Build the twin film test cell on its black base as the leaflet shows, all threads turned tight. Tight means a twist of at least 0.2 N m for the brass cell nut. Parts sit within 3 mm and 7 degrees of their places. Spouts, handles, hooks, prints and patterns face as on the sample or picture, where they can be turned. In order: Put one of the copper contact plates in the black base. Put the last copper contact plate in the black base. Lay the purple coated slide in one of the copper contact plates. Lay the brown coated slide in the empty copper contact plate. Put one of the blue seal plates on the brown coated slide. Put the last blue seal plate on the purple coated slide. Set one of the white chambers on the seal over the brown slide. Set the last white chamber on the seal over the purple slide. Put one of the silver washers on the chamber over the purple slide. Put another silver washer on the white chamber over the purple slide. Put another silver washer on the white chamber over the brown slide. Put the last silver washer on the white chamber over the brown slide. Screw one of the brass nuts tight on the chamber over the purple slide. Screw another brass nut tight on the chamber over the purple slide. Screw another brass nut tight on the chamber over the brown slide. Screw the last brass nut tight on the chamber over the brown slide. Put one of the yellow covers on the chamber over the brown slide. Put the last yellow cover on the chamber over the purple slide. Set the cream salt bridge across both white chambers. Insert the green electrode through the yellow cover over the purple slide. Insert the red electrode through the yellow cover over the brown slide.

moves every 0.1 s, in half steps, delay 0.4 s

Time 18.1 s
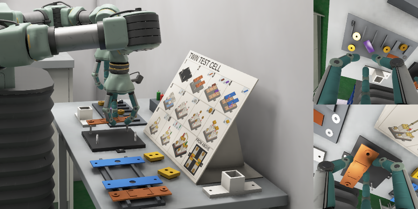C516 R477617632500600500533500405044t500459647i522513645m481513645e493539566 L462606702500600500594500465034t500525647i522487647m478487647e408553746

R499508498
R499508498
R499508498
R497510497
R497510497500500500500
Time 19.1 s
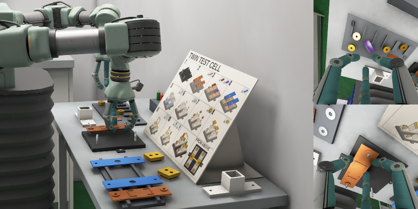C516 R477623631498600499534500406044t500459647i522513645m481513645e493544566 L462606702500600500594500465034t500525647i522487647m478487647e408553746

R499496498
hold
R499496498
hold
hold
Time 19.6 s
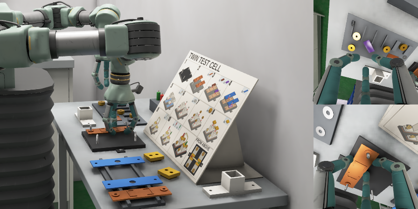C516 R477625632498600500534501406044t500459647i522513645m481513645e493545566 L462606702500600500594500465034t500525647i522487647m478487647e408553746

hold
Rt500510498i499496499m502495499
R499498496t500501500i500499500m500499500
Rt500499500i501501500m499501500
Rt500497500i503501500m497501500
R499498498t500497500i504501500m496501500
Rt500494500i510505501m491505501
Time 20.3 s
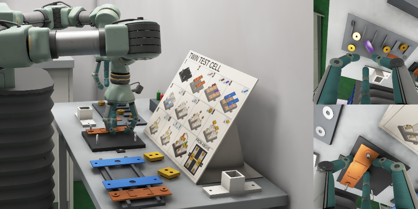C516 R477625632498600500534500406045t500458647i522514645m481513645e493545566 L462606702500600500594500465034t500525647i522487647m478487647e408553746

Rt500498500i511506501m486507501
Ri510505501
Rt500503500i508504501m491504500
Rt500504500i506503501
R499496498i505503501
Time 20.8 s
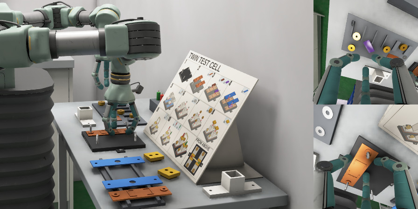C516 R477625631498600499534500406057t500453647i528517645m475516646e493545566 L462606702500600500594500465034t500525647i522487647m478487647e408553746

R499488498i505502501m499500500
R499476498i504502501
R497460497500500497500i500500501
R497454497i498499500
R497456497500500497500
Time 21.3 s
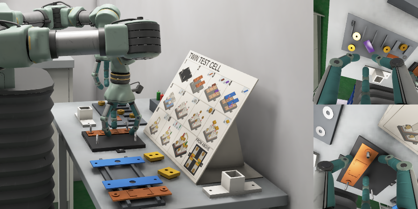C516 R477625631498600499534500406069t500457647i537522646m464521646e493545566 L462606702500600500594500465034t500525647i522487647m478487647e408553746

R497468497
R499480498
hold
hold
hold
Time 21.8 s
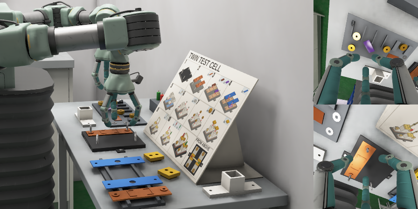C516 R477616631500600499534500406070t500457647i538522647m464521646e493539566 L462606702500600500594500465034t500525647i522487647m478487647e408553746

R501498483502512499500t500499500i501500500m498501501
R506498466502526499500
R512496443500548500500
R516496423500562500500
R520496409500576500500
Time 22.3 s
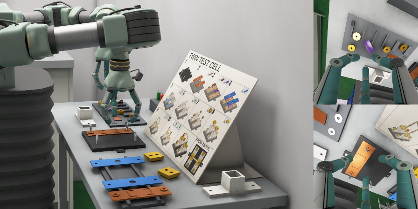C516 R477615632500600499534500406069t500457647i537522647m464521646e492538566 L462606702500600500594500465034t500525647i522487647m478487647e408553746

R519496402500582500500
R521496401500584500500
R521496401500584500500
R521496401500584500500
R521496401499584498500
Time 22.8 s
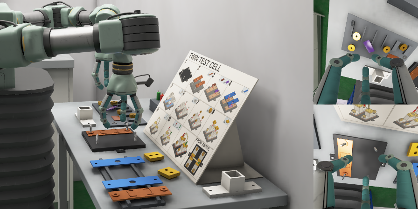C516 R481614616500600500489500401072t500456647i538521647m462522647e492539551 L462606702500600500594500465034t500525647i522487647m478487647e408553746

R521496401497584500500
R522494402498584501500
R519494402500584500500
R519496402500584500500
R519496402499584498500
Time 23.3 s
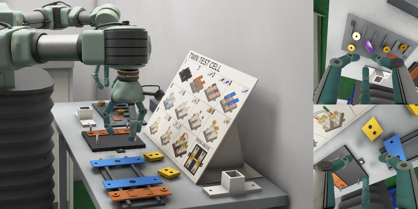C516 R486614593500600500429500430072t500456647i538521647m462522647e486543526 L462606702500600500594500465034t500525647i522487647m478487647e408553746

R522496402499584498500
R521494404499584498500
R521494404498584501500
R521496404498584501500
R521496404500584500500
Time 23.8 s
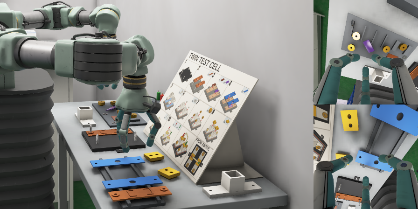C516 R491613570500600500400500491072t500456647i538521647m462522647e473547504 L462606702500600500594500465034t500525647i522487647m478487647e408553746

R521496404499584498500
R521494404499584498500
R519494408498580501500
R518494416500572500500
R514496436500556500500
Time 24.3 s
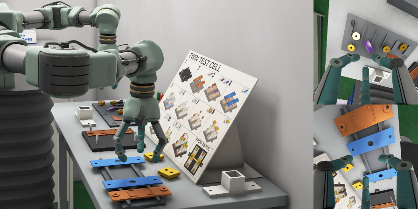C516 R497613547500600500417500557072t500456647i538521647m462522647e459550490 L462606702500600500594500465034t500525647i522487647m478487647e408553746

R508496454499540498500
R503496476497522500500
hold
hold
hold
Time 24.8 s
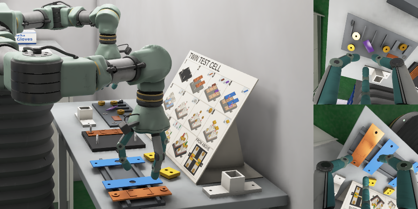C516 R501612528499600501461499592072t500456647i538521647m462522647e448552482 L462606702500600500594500465034t500525647i522487647m478487647e408553746

hold
hold
R497496505
hold
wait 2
R496510501
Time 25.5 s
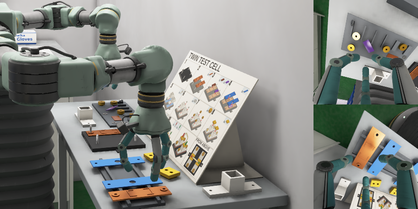C516 R501612526499600499468500595072t500456647i538521647m462522647e447552482 L462606702500600500594500465034t500525647i522487647m478487647e408553746

R496524501502500499500
R494540500
R494544500
R496544501
R498538501
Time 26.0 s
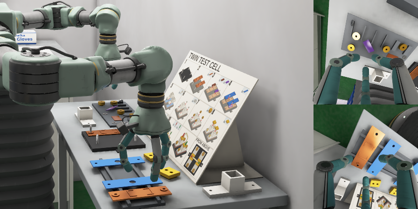C516 R501614527499600499467500595072t500456647i538521647m462522647e447552482 L462606702500600500594500465034t500525647i522487647m478487647e408553746

R498528501
R497518500
R497508500
hold
hold
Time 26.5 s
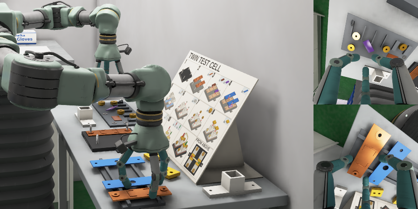C516 R501624527500600500467500595072t500456647i538521647m462522647e447554482 L462606702500600500594500465034t500525647i522487647m478487647e408553746

Rt500505500i496498500m505497500
hold
Rt500505500i496498500
Rt500505500i496498500m505497500
Rt500500499i496498500m505497500
Rt500499500i496498500m505497500
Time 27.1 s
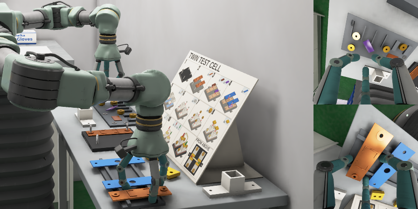C516 R501626527500600500467500595071t500457647i538521647m462522647e447554482 L462606702500600500594500465034t500525647i522487647m478487647e408553746

Ri496498500m501499499
Ri495498500
Ri495498500
Ri495497500
hold
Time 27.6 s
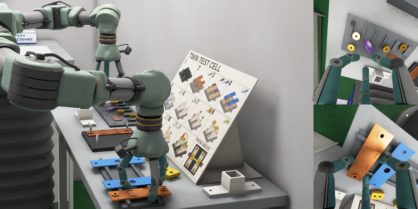C516 R501626527500600500467500595062t500460647i534520647m468519648e447554482 L462606702500600500594500465034t500525647i522487647m478487647e408553746

Ri495497500m501500500
hold
Ri495497500
hold
Ri494496499
hold
Rt500501500i498498499
Rt500506499i493496498m507496499
Rt500511497i488493495m512492496
Rt500514496i484490494m516490494
Ri488491495m512491495
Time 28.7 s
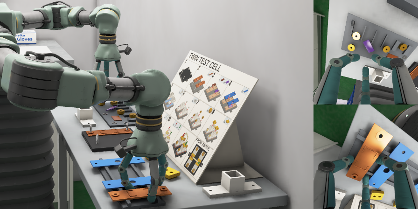C516 R501626527499600500467500595059t500459647i530518647m467519647e447554482 L462606702500600500594500465034t500525647i522487647m478487647e408553746

Rt500515497i492490497m509491497
Rt500514497i496489498m507490497
hold
Ri497488497m507490497
hold
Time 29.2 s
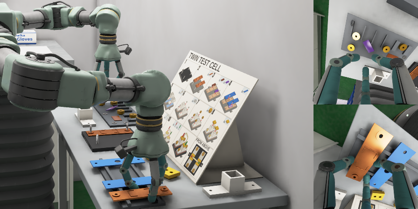C516 R501626526500600500467500595047t500462646i520516644m475517645e447554482 L462606702500600500594500465034t500525647i522487647m478487647e408553746

hold
R497478500i498488497m506489497
R495460507
R490444532i498488497m504490497
R483442564
R478452598i498489498m502490498
R473470617
R470482625
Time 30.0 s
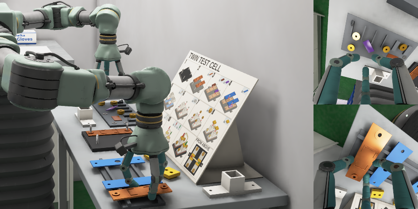C516 R501623527500600500468500595046t500460647i521514645m476515645e447554482 L462606702500600500594500465034t500525647i522487647m478487647e408553746

R468488627i498489497m501489498e580478566 Le504500499
R468488627e583472576
R468486627
R466490626
R468486627
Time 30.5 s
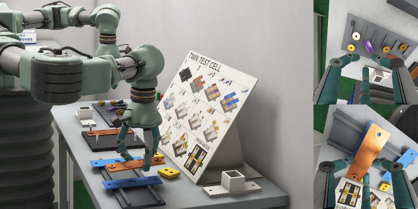C516 R496615548500600500467500595047t500460647i522514646m476515645e458553489 L462606702500600500594500465034t500525647i522487647m478487647e408553746

R468488627
R468488627
R468488627
R469490624
R471498617
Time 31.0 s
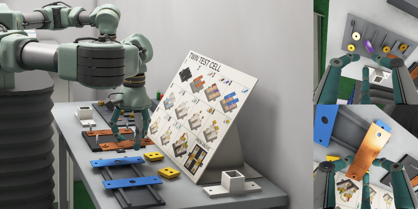C516 R490613578500600500467500595047t500459647i522514646m476514645e477549509 L462606702500600500594500465034t500525647i522487647m478487647e408553746

R473508604
R481522571
R489532533
R495524507
R499510498
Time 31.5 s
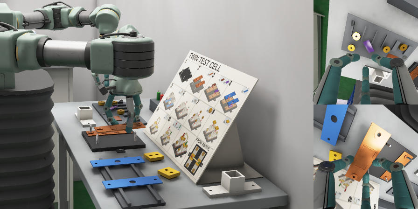C516 R483611607500600500467500595047t500459647i522514646m476514645e490550537 L462606702500600500594500465034t500525647i522487647m478487647e408553746

hold
hold
hold
hold
Rt500517495m501490498
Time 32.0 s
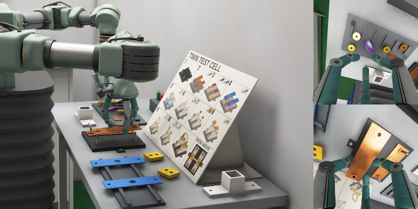C516 R481617616500600500468500595047t500459647i522514646m476514645e493554547 L462606702500600500594500465034t500525647i522487647m478487647e408553746

R499498496
hold
hold
R497496497
hold
hold
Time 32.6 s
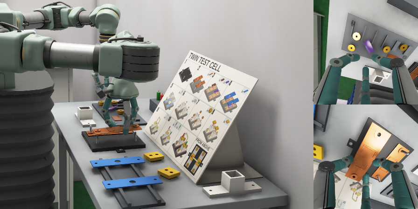C516 R481617616500600500467500595047t500459647i522513645m476514645e493554547 L462606702500600500594500465034t500525647i522487647m478487647e408553746

Re501490502
R499498498498502501500
R499500498498502504500
R497504500498502507500
R497506500498502507500
R497506500497502505500
R499506498
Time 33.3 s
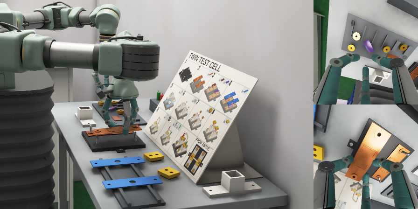C516 R481617616500600500468500595047t500459647i522513645m476514645e493553547 L462606702500600500594500465034t500525647i522487647m478487647e408553746

R499506498
R499508498
R499508498
R499508498
R499508498
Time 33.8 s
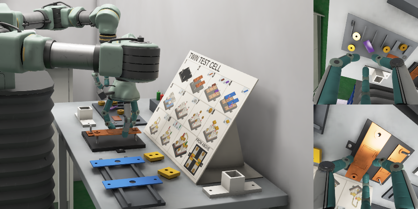C516 R481619616495600498469500595047t500459647i522513645m476514645e493555548 L462606702500600500594500465034t500525647i522487647m478487647e408553746

R497508500
R496508498
R497508497
R499506498
R499506498
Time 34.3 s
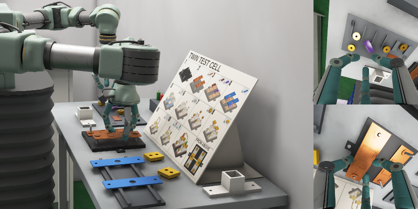C516 R481622616495600498469501595047t500459647i522513645m476514645e493556548 L462606702500600500594500465034t500525647i522487647m478487647e408553746

hold
hold
R499498498
hold
hold
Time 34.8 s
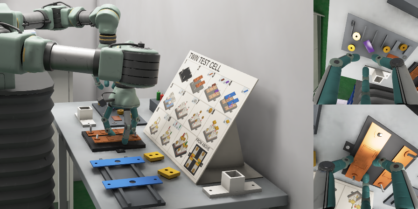C516 R481624616495600498469501595047t500459647i522513645m476514645e493558548 L462606702500600500594500465034t500525647i522487647m478487647e408553746

Rt500513497i498492498m500493499
Rt500504499i500497499m500498499
Rt500499500i501500500m499500500
Rt500498500i502501500m498501500
Rt500497500i503502500m497501500
Rt500495500i510506501m491505501
Rt500498500i512507501m490505501
Rt500501500i511505501m491505501
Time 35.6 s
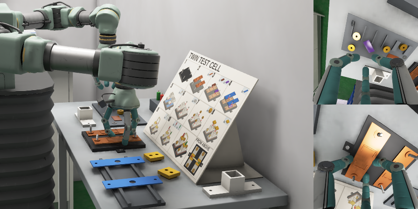C516 R481625616495600498469501595049t500458647i522514646m475515645e493558548 L462606702500600500594500465034t500525647i522487647m478487647e408553746

Rt500503500i507503500m492504501
Rm493504502
hold
R499492498502500499500m494503502
R499484498m495503501
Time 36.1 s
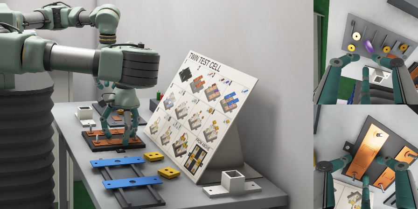C516 R481625616495600498469501595065t500455647i533520646m468519645e493558548 L462606702500600500594500465034t500525647i522487647m478487647e408553746

R499468498502500496500
R497456497503500495500m501499500
R496452498502500493500m503498499
R496462498
R497476500500500497500
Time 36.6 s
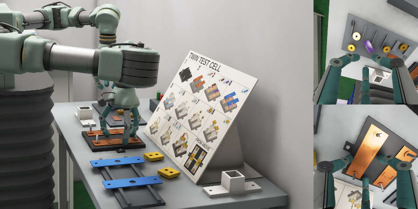C516 R481623616496600499469500595071t500457647i537521646m461522647e493558548 L462606702500600500594500465034t500525647i522487647m478487647e408553746

R499488498
hold
hold
hold
R499498490500490500500t500499500i502501500m499501500 L496514498499500490500
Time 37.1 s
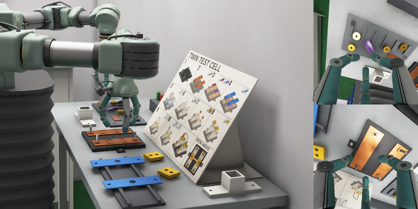C516 R481615616500600500469500595070t500457647i537521646m463521646e493552547 L462606702500600500594500465034t500525647i522487647m478487647e408553746

R500496479500474500500 L496528498499500480500
R504494462502454499500i501501500 L494538500498500476500
R507492452502436499500 L496534498498500476500
R509492443500424500500 L497522497499500483500
R511490438500418500500
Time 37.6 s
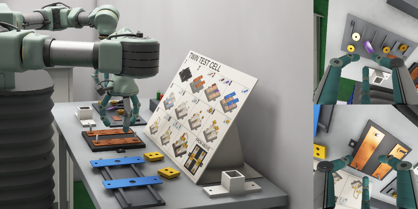C516 R481615615500600500463500593071t500457647i538522646m462522646e492551546 L462609702506600500593494465034t500525647i522487647m478487647e405556747

R511490436500416500500
R511490436500416500500
R511490436500416500500
R509490437500414500500
R509490437500414500500
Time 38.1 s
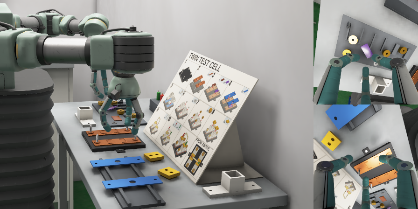C516 R483613604500600500422500562072t500456647i538522646m462522646e490547535 L462614702517598498592483465034t500525647i522487647m478487647e400560749

R509490437500414500500e469476445
R509490437500416500500
R509490437499414498500
R509490437499414498500
R509490437500414500500
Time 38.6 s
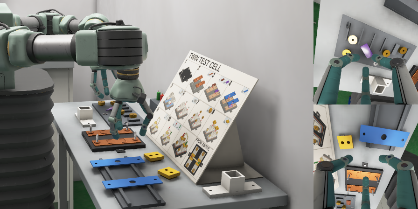C516 R486612589500600501400500498072t500456647i538522646m462522646e483542520 L462614702517598498592483465034t500525647i522487647m478487647e400560749

R509490437500416500500
R511490438500416500500
R511488438499414498500
R511490438499414498500
R511490438500414500500e463494466
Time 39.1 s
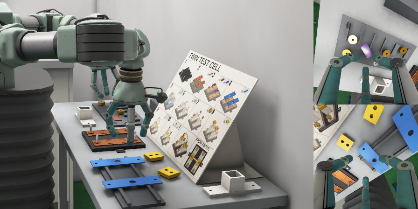C516 R488610574499600501424500435072t500456647i538522646m462522646e475538507 L462614702517599498592483465034t500525647i522487647m478487647e400560749

R509490440500416500500
R508490441500418500500 L497498500
R507490447499424498500
R506492458499440498500
R504494471499458498500e487512488
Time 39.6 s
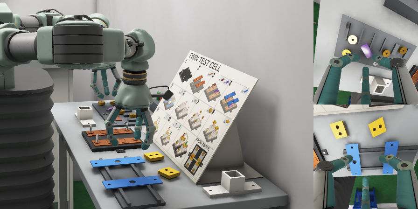C516 R491608560499600500482500402072t500456647i538522646m462522646e465538496 L462614702517599499592483465034t500525647i522487647m478487647e400560749

R500496484498478501500e497508497
Re503506500
hold
hold
hold
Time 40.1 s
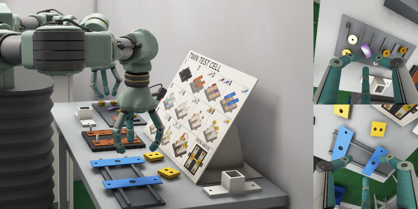C516 R493607549500600500531500405072t500456647i538522646m462522646e457540490 L462614702517599499592483465034t500525647i522487647m478487647e400560749

hold
hold
hold
R497496503
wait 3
L501512504494504490500
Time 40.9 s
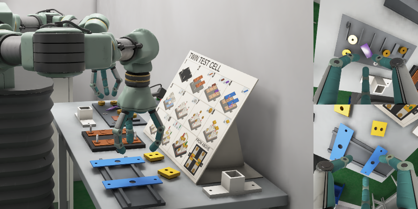C516 R493607549499600500532500405072t500456647i538522646m462522646e457541489 L462614702517599499592483465034t500525647i522487647m478487647e400560749

L502528506488506479500
L502544506486506478500
L501548504489504483500
L501540504
L500530503
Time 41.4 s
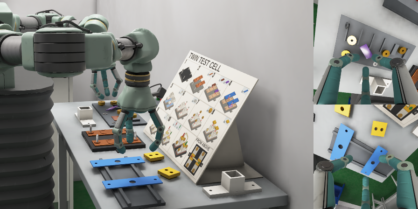C516 R493607549499600500532500405072t500456647i538522646m462522646e457540489 L463615702520598496591480464034t500525647i522487647m478487647e399561750

L500516500499500498500
L499510498
Lt500495500i496503500m504502500
Li495503500m504502500
L499506498t500495500i495502500m504502500
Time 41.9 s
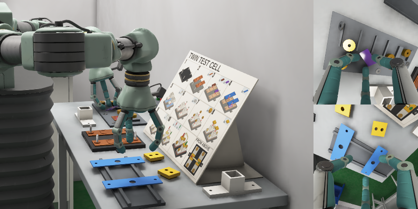C516 R493606549499600500532500405072t500456647i538522646m462522646e457540489 L464625703529595489588469464034t500525647i522487647m479488647e390569751

Lt500495500i494502500m504502500
Lt500495500i495502500m504502500
Lt500499500i495502500m504502500
Lt500500499i494503499m505502500
Li493503499m506502500
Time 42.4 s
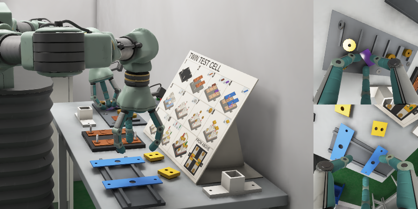C516 R493606549499600500532500405072t500456647i538522646m462522646e457540490 L464625703530595489588469464026t500520647i519490647m481490646e390569751

Lm505502500
Li495503500m505502500
Li495503500m505503500
Li495503500m505503500
Li495504499m505503499
Li494504499m506503499
